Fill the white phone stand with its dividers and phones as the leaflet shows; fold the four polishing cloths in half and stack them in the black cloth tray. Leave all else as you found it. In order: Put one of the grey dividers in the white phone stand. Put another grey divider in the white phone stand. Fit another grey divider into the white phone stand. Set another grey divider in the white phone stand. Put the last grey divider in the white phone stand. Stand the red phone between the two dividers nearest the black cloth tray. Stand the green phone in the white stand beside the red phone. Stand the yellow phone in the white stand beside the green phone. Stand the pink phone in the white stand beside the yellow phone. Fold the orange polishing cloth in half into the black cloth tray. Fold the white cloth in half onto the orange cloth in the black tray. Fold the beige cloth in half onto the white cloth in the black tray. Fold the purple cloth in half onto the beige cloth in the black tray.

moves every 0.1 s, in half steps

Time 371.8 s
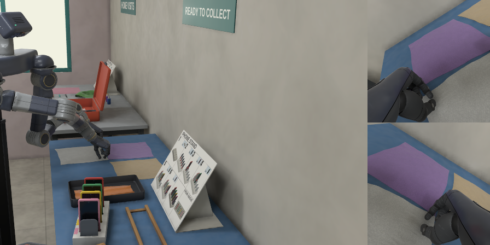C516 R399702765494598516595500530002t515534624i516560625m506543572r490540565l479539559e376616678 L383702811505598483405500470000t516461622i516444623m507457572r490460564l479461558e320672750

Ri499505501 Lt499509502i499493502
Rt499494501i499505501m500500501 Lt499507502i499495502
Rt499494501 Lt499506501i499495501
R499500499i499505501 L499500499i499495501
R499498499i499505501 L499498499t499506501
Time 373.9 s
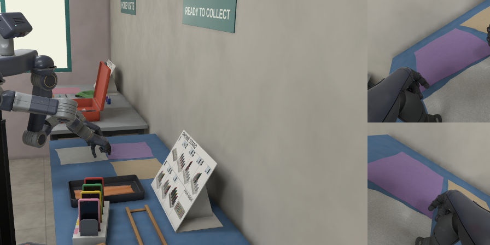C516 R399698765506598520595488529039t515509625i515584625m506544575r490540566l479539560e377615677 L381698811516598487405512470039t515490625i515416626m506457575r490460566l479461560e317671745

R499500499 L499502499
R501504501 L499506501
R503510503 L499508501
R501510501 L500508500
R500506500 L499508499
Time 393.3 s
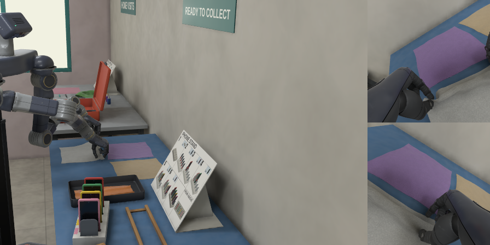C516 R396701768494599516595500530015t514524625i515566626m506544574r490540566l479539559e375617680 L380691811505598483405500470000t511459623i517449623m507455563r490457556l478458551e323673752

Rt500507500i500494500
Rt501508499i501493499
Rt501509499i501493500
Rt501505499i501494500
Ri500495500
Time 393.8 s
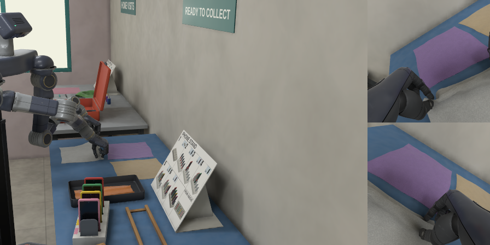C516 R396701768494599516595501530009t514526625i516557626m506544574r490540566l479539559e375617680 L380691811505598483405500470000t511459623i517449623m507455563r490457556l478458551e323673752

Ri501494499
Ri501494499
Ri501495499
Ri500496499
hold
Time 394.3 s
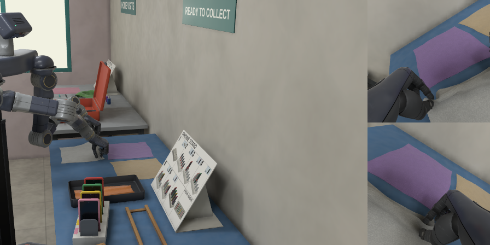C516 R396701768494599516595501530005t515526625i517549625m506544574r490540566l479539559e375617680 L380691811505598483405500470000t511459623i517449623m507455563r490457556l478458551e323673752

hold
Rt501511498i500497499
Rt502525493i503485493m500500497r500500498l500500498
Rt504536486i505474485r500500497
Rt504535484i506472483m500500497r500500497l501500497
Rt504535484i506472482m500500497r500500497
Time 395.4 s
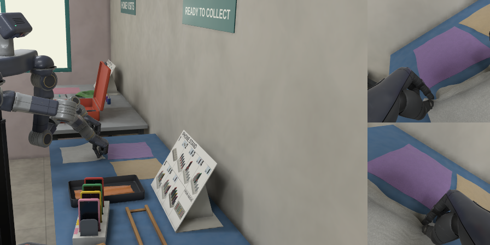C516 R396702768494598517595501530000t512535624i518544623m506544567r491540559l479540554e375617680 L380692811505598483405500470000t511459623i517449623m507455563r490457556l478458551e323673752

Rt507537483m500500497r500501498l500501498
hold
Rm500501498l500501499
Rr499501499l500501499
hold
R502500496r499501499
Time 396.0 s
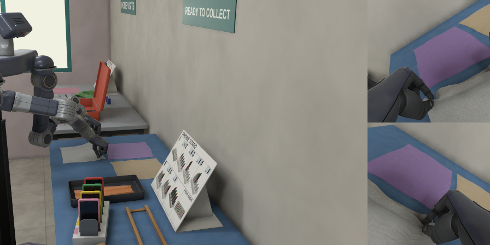C516 R396701768494598517595501530000t512535624i518545623m506545563r490541557l478542551e375617680 L380692811505598483405500470000t511459623i517449623m507455563r490457556l478458551e323673752

R502496496r500502499
R500492497
R499486499t509527488i504477486
R497482497t509517494i502486492m500500499r500501499l500501499e504484499
R499480496t508500501i500503502
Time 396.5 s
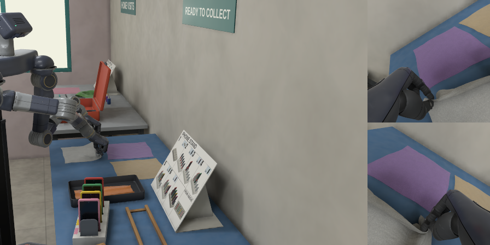C516 R397698767495598516595500530000t509552618i520532617m506545562r490543556l478542550e376615680 L380691811505598483405500470000t511459623i517449623m507455563r490457556l478458551e323673752

R499480496
R499478496
R497478494l500499501
R497480494t507506498i501496497m500500501
R499482496t508509496i502493495
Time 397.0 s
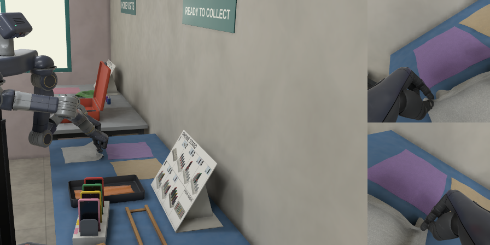C516 R397693766494598516595500530000t509551619i520532617m506545562r490543555l478542551e377612677 L380692811505598483405500470000t511459623i517449623m507455563r490457556l478458551e323673752

R500484497t508512495i502491494
R497490500t509514493l501500500
Rt509516492i502490494
Rt509516491i503489492
Rt508509495i502494496m500501498r499501499l500501499
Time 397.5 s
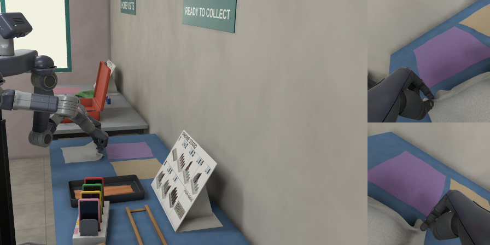C516 R397691766494598516595500530000t509554617i520531617m506545563r490544555l478542551e378611677 L380692811505598483405500470000t511459623i517449623m507455563r490457556l478458551e323673752

Rt507504498i501499499
R496498498t506496501i500508504m500499501r500499500l500499500
R493498498501500499500t504483504i498524508m500499505r500499503l501499502
R492498500t502473506i498534509m500498508r500497511l501497509
R493502498t501473506i499531507m500497509
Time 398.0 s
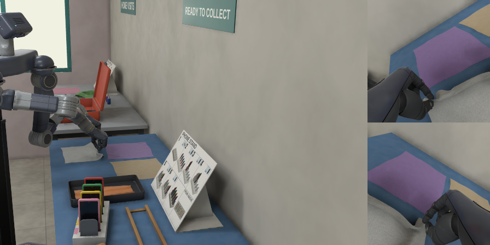C516 R396691766495598517595500530001t510535621i519557625m506544568r490541562l478540556e378611677 L380692811505598483405500470000t511459623i517449623m507455563r490457556l478458551e323673752

R493502501t504481504i499522503m500499508e500492506
R493502501t503493501i498508500e500492506
R493502501e498500504
R493504501t501500501i498500500l501500501
R494504500t501501501r500499501
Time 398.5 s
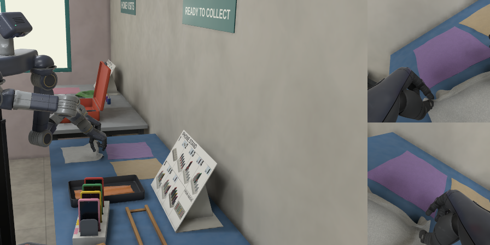C516 R394692767495598517595500530018t513523624i516570626m506543574r490541566l479539559e377611678 L380691811505598483405500470000t511459623i517449623m507455563r490457556l478458551e323673752

R494506500
R494508500
R497510500i499499500
R497510500
R497512500t501501500
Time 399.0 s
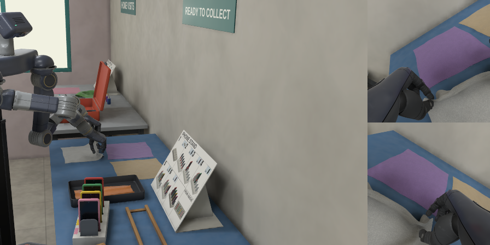C516 R394694767495598517595500530017t514524624i515569626m506543574r490540567l479539560e377613679 L380692811505598483405500470000t511459623i517449623m507455563r490457556l478458551e323673752

R497512500
R499512499
R499512499
R499510499
R497506500
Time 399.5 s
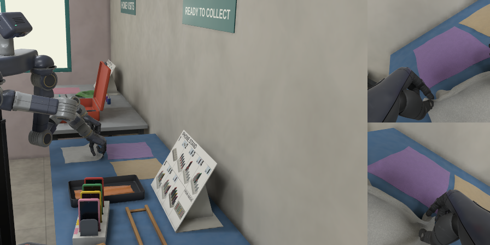C516 R394698767495598517595500530016t515525624i515569626m506543574r490540567l479539560e376615679 L380692811505598483405500470000t511459623i517449623m507455563r490457556l478458551e323673752

R497504500
hold
R499500499
Ri500499499
hold
Rt500503500i500495500
Rt500505500
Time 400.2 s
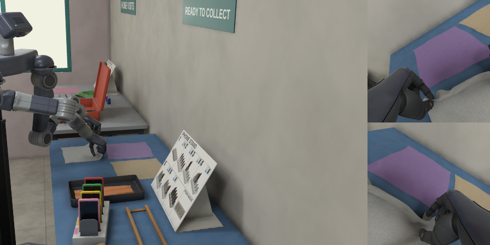C516 R394699767495598517595500530015t515526624i515568625m506543574r490540567l479539560e376615679 L380692811505598483405500470000t511459623i517449623m507455563r490457556l478458551e323673752

Rt500505500i500495500
Rt500505500i500493500
Rt500504500i500494500
Rt500504500i501494500
Rt500504500i501493500
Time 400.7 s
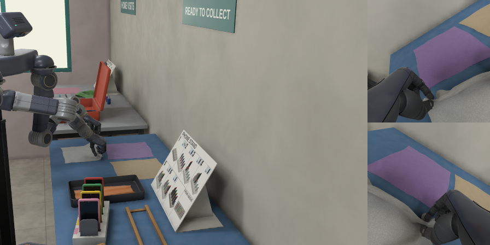C516 R394699767495598517595500530003t515533624i516558626m506543574r490540567l479539560e376615679 L380692811505598483405500470000t511459623i517449623m507455563r490457556l478458551e323673752

Rt500505500i501493500
Rt500505500i501493499
Rt500505500i501492498
Rt500505500
Rt500507499
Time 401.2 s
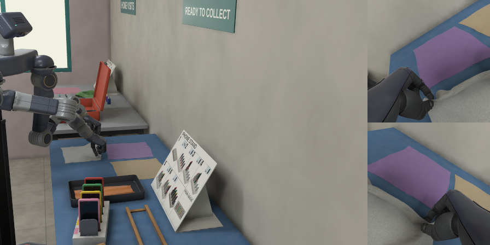C516 R394699767495598517595500530000t515537625i517552626m506543574r490540567l479539560e376615679 L380692811505598483405500470000t511459623i517449623m507455563r490457556l478458551e323673752

Rt500506498i501495498r500500499
Rt501510497i502490497m500500498r500500498l500500498
Rt501514495i502486495m500500497r500500497l500500497
Rt501515495i502485494m500500497r500500497
Rm500500497r500500497l501501497
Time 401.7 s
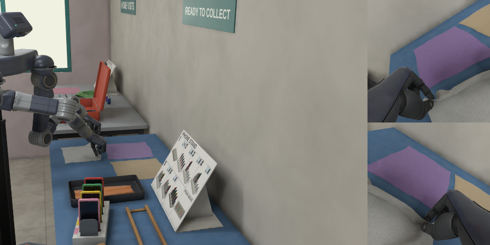C516 R394699767495598517595500530000t515537625i516552626m506543571r490540564l479539557e376615679 L380692811505598483405500470000t511459623i517449623m507455563r490457556l478458551e323673752

Rm500500497r500500497
Rm500500497r500500497l501501498
Rm500500497r500500497l500500498
Rm500500497l500500498
Rm500500497r500501497l500500498
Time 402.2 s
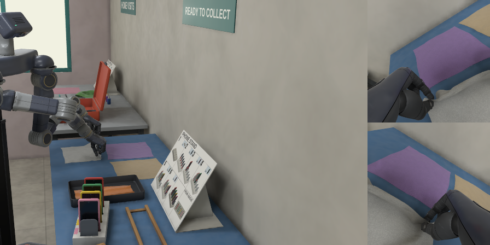C516 R394699767495598517595500530000t515538625i516553626m506544567r490540560l479540554e376615679 L380692811505598483405500470000t511459623i517449623m507455563r490457556l478458551e323673752

Rm500500497l500501498
Rm500501498
R499492499m500501498r500501499l500501499 L497494497
R499482496l500501499 L497488497
R500474494m500501499r500501499e506482495 L497482497
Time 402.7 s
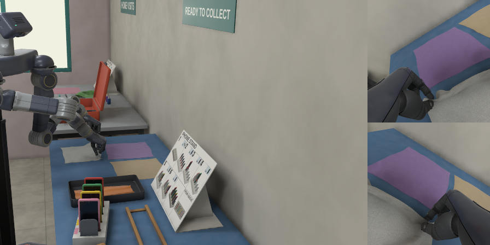C516 R394697767495598517595500530000t515538625i516553626m506545563r490541557l478542551e377615678 L380690811505598483405500470000t511459623i517449623m507455563r490457556l478458551e323673752

R500468494r500501499e507476493 L497478494
R500464494r500501499e508476490 L497474494
R502462493r500501499e506480489 L499472499
R502462493e506476489 L499472499500502500500
R500464494 L499472499
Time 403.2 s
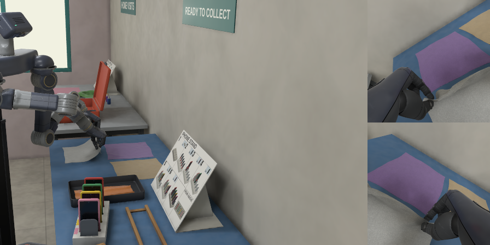C516 R394687765495598517595500530000t515538625i516553626m506545563r490543556l478542551e378608676 L380684810505598484404500471000t511459623i517449623m507455563r490457556l478458551e325673755

R497464494500502500500 L499470499500502497500
R496462496 L500470497
R496464496499502499500 L500472497
R497464497500502497500 L499474499500502500500
R497464497e501476499 L499474499
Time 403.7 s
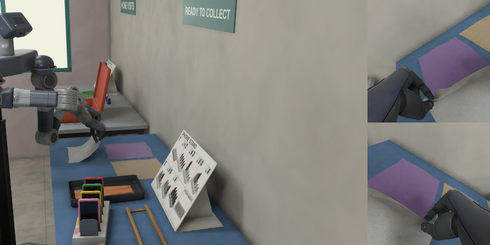C516 R394678764496598517596499528000t515538625i516553626m506545563r490543556l478542551e379603674 L381676810506598484404501472000t511459623i517449623m507455563r490457556l478458551e329674759

R499466496 L499476499e513500515
R499472496500502500500 L499480499
R497480497 L499486499
R499486499
R496496498 L499498499
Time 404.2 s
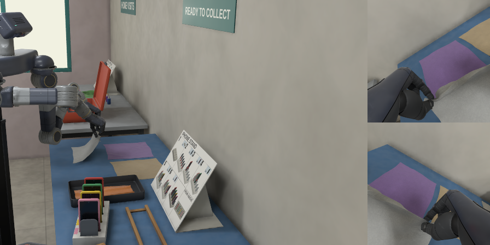C516 R394671764497598517596498527000t515538625i516553626m506545563r490543556l478542551e380599672 L381672810506598484404501472000t511459623i517449623m507455563r490457556l478458551e332674762

hold
hold
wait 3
R500492497 L500492497501502499500
R500486494501502499500 L502484496
R502478493e499482496 L506478495500502500500
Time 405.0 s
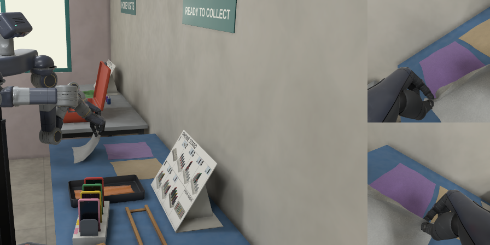C516 R394670763497598518596498527000t515538625i516553626m506545563r490543556l478542551e380599672 L381670810506599484404502473000t511459623i517449623m507455563r490457556l478458551e333673763

R503472492500502500500 L507472493500504500500
R505468490500504500500 L509470492
R503468489500504500500 L512468492499502499500e511498533
R503466489500504500500 L512466492499504499500e494498546
R503466489 L509464492500504500500e478494556
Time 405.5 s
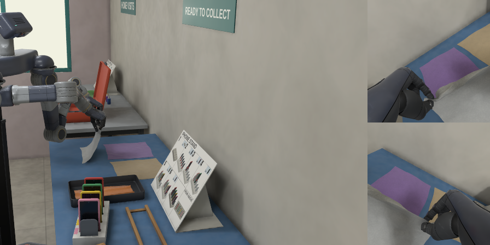C516 R396661761498598518597498524000t515538625i516553626m506545563r490543556l478542551e380594669 L385662808506598483403502476000t511459623i517449623m507455563r490457556l478458551e335673772

R505466490500504500500 L508466490500504500500e473490557
R505464487500506500500 L510464488500506500500e477488558
R508456479500508500500 L522456480500508500500e488480570
R514450471500510500500 L532450473500510500500e499472579
R519452461500514500500 L541454465499514499500e514468574
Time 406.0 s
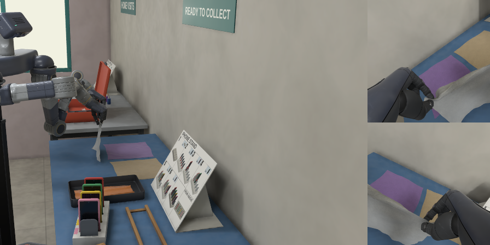C516 R399650756499598518598498517000t515538625i516553626m506545563r490543556l478542551e380587665 L390651804504599484402501482000t511459623i517449623m507455563r490457556l478458551e331668790

R519460456500516500500 L547460460499516499500e526468561
R522468453500518500500 L550466454500518500500e536472548
R522474450500518500500 L552474453500518500500e535470541
R521480451500518500500 L553480451499518499500e525468542
R521486451500518500500 L553484451500520497500e519464545
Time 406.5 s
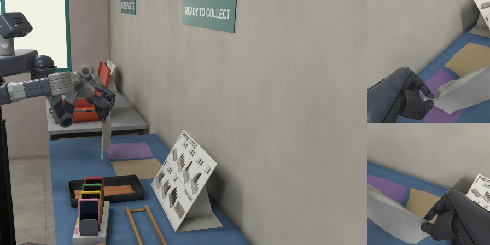C516 R405642744502598518600498501000t515538625i516553626m506545563r490543556l478542551e379582656 L405643792501598483400501499000t510459622i517449623m507455563r490457556l478458551e339659805

R519490450497518500500 L552488450500520497500e521460546
R519492450499520499500 L552492447499518499500e531464534
R518492448500520500500 L551492446499518499500e542472516
R517492447500520500500 L548492443499520499500
R512494448500520500500 L545494443500520497500
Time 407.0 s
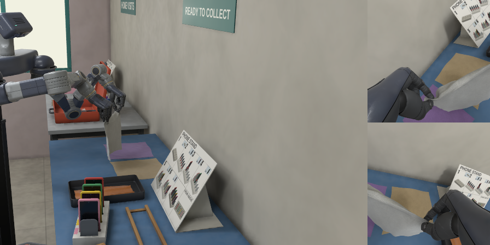C516 R411640730505598517598498482000t515538625i516553626m506545563r490543556l478542551e378580648 L419640777498598482402501518000t510458622i517449623m507455563r490457556l478458551e349649812

R509494448500520500500e493490471 L542494440501520499500
R507494445500520500500e490486471 L541494438500520500500
R504496445500520500500e490490471 L538494435499520499500
R502498446500520500500e491494473 L536496435499520499500
R501498448500520500500e491494473 L531496433499520499500
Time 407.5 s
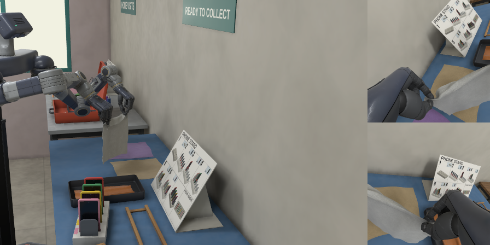C516 R414639716508598516593498464000t515538625i516553626m506545563r490543556l478542551e376577640 L431639760495598483407501536000t510458622i517449623m507455563r490457556l478458551e364644810

R498498445500520500500 L530496432500520497500
R495498445500520500500 L529498431501520499500
R495498445500520500500 L525498429500520500500
R494498446499520501500e487492474 L522498429500520500500
R493498447497520500500e487490474 L522498429499518499500
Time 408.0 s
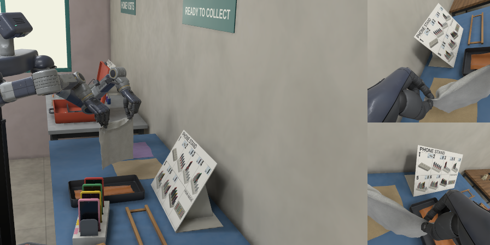C516 R414638701510598514585499447000t515538625i516553626m506545563r490543556l478542551e372576632 L439639741492598485416501554000t510458622i517449623m507455563r490457556l478458551e377638803

R493500447499520499500e487492474 L519498429499518499500
R493500447500520500500e486494472 L518498427499520499500e537488458
R491500449500520500500e486496475 L518500427499520499500
R490498450499518499500e484496474 L515500427499518499500
R488498448499518499500e484496474 L512498427499518499500
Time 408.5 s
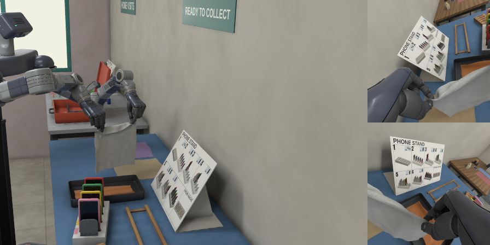C516 R412638686514598511573498432000t515538625i516553626m506545563r490543556l478542551e368575624 L445639721489598486427502568000t510458622i517449623m507455563r490457556l478458551e387634792

R488500448499518499500e483496472 L511498425499518499500
R488500448499520499500e483496475 L509498427497518497500
R487500450497518500500e483496475 L508498425497518497500
R487498450497518500500e483498475 L506500427497518497500
R484500450499518499500e480496475 L502500425497518497500
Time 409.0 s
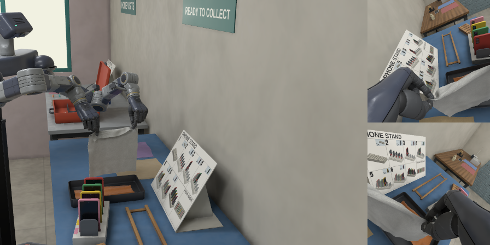C516 R409638672516598507560496420000t515538625i516553626m506545563r490543556l478542551e363574617 L448639701488598486440504580000t509458622i517449623m507455563r490457556l478458551e395629779

R484500450497518497500e480496475 L498500426497516497500
R481500450496516498500e480496478 L496498428497516497500
R481500450496516498500e481508474 L496498428494516497500
R484500450496516498500e480512469 L495498426494516497500
R484500450496516498500e481516474 L495498426494514497500
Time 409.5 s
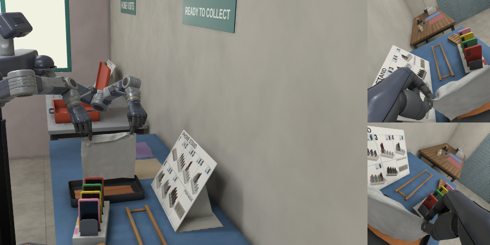C516 R405639658519598502547493412000t515538625i516553626m506545563r490543556l478542551e358574610 L448639680488598485454508588000t509458622i517449623m507455563r490457556l478458551e399624765

R484500450494514497500e480514475 L496500428494514497500
R485500451496514498500e479520471 L498500429494514497500
R491498454496512498500 L497500435496512498500
R493500457496510498500 L498500442497510497500
R496502460494508497500e481512479 L500500449494508497500
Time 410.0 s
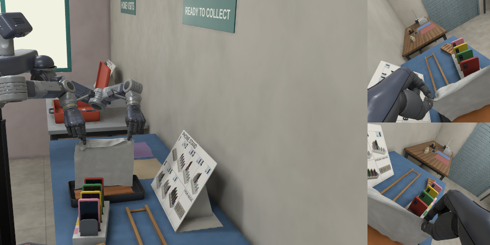C516 R403639644521598495535488407000t515538625i516553626m506545563r490543556l478542551e352578603 L447639661488598483465512593000t509458622i517449623m507455563r490457556l478458551e400619750

R499502466496506498500e484514482 L501500456494506497500
R500500473496504498500e487512485 L503500465496504498500
R498500477496504498500e491512490 L501500472
R498500483e492510491 L501498480499502499500
R498498489497502500500 L499498487497502497500
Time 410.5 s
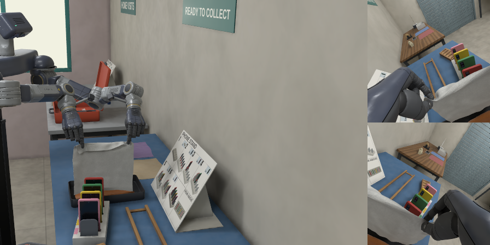C516 R403639636521597491531485406000t515538625i516553626m506545563r490543556l478542551e348581599 L448639651488597481469515594000t509458622i517449623m507455563r490457556l478458551e399616741

R499498496 L497500494
L497500500
hold
hold
hold
